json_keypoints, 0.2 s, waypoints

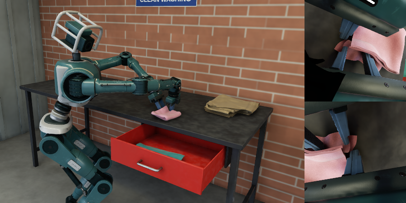R 603 1 818, 2 27 -96, 68 70 20, 0. L 547 6 828, 42 -37 -83, -66 -75 0, 38. Base. Camera 172 -1599 1377, 18 94 -29, 98 -18 3
{"right": {"points": [601.4, -30.7, 933.2, 596.4, -5.7, 815.6, 610.1, 8.3, 819.7]}, "left": {"points": [496.5, 50.5, 927.0, 527.8, -15.7, 827.7, 565.8, 27.8, 827.5]}, "base": [0.0, 0.0, 0.000]}

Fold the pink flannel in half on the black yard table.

{"right": {"points": [601.6, -30.7, 931.7, 596.4, -5.7, 814.0, 610.1, 8.4, 818.1]}, "left": {"points": [499.4, 53.5, 928.4, 529.2, -14.3, 829.1, 569.9, 32.1, 828.9]}}
